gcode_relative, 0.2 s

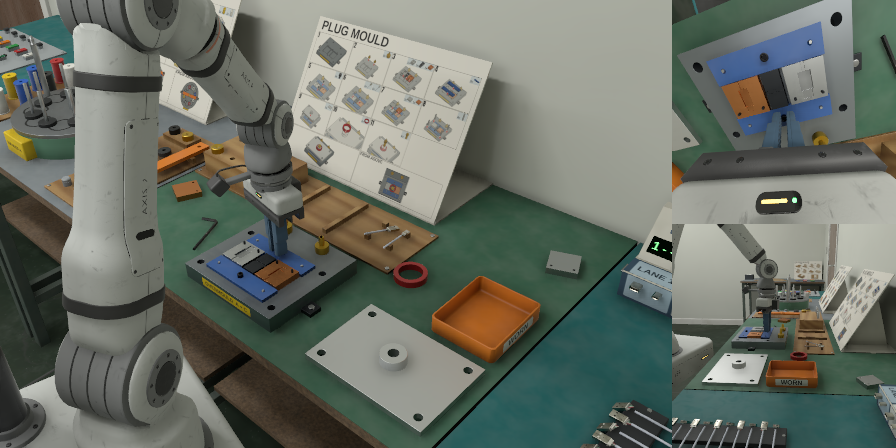R 381 234 50, 0 -1 -100, -4 100 -1, 8. Camera -23 -626 729, 43 71 -56, 84 -54 -4

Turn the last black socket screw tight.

G91 G1 X-0.2 Y0.3 Z-0.1 A0.2 B-0.1 C-22.4 S0.0
